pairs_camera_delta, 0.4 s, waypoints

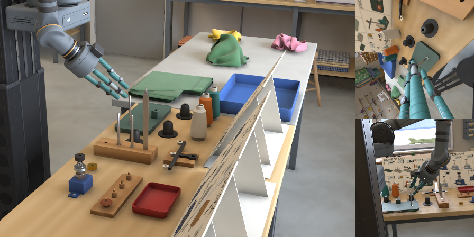R -181 -85 1663, 65 56 51, -40 83 -40, 35. Base. Camera 682, 3 -93 -37

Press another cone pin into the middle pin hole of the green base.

position x=-12 y=+38 z=-137 rotation rx=-0.5 ry=+25.6 rz=+9.8 | base forward=+0 left=+0 turn_left=+0.0
